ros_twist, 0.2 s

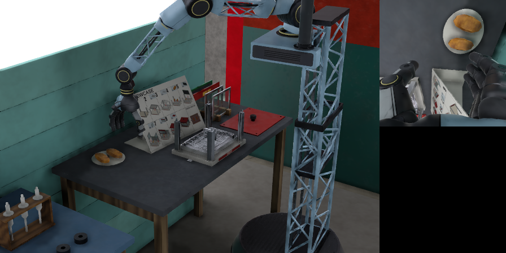R 660 503 158, 1 -1 -100, 99 -14 2, 118, tips 0 -72 176, 30 69 178, 0 70 178, -30 69 178. Base. Camera -816 2552 1275, 45 -80 -40, -87 -49 0

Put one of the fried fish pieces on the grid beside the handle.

twist: {linear: {x: 0.131, y: 0.113, z: -0.119}, angular: {x: 0.02, y: 0.04, z: -0.60}}
gripper: {position: 0.118}
thumb: {thumb_x: 0.000, thumb_y: 0.000, thumb_z: 0.000}
index: {index_x: 0.000, index_y: 0.000, index_z: 0.000}
middle: {middle_x: 0.000, middle_y: 0.000, middle_z: 0.000}
ring: {ring_x: 0.000, ring_y: 0.000, ring_z: 0.000}
cmd_vel: {linear: {x: 0.000, y: 0.000}, angular: {z: 0.00}}
